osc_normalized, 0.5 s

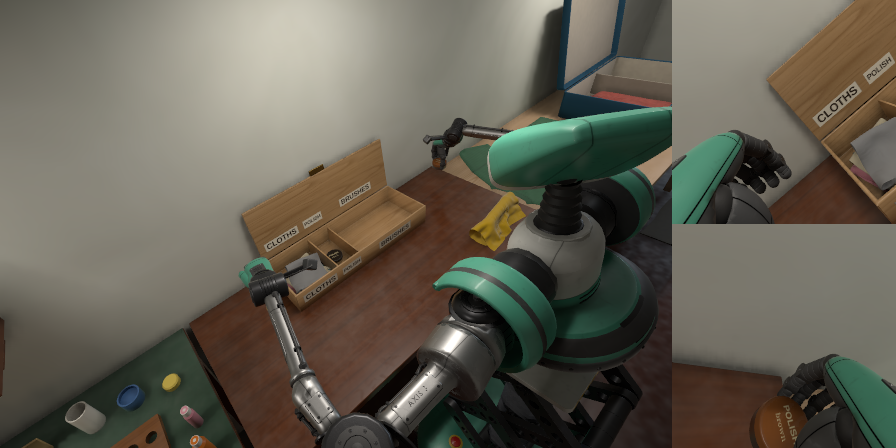R 654 -466 897, 2 0 -100, 85 -52 2, 51, tips 15 15 124, 21 81 125, 4 82 125, -12 75 122, -28 77 109. L 512 413 1028, 29 -5 -95, -94 16 -30, 49, tips 15 -14 124, 21 -79 125, 4 -79 125, -13 -79 121, -28 -82 109. Base. Camera -99 560 1692, 64 -40 -65, -63 -76 -15

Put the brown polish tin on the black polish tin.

[-0.083, 0.414, 0.138, -0.002, 0.002, 0.160, 0.23, 0.000, 0.000, 0.000, 0.000, 0.000, 0.000, 0.000, 0.000, 0.000, 0.000, 0.000, 0.000, 0.000, 0.000, 0.000, 0.000, 0.000, 0.000, 0.000, 0.000, 0.000, -0.03, 0.000, 0.000, 0.000, 0.000, 0.000, 0.000, 0.000, 0.000, 0.000, 0.000, 0.000, 0.000, 0.000, 0.000, 0.000, 0.000, 0.000, 0.000]
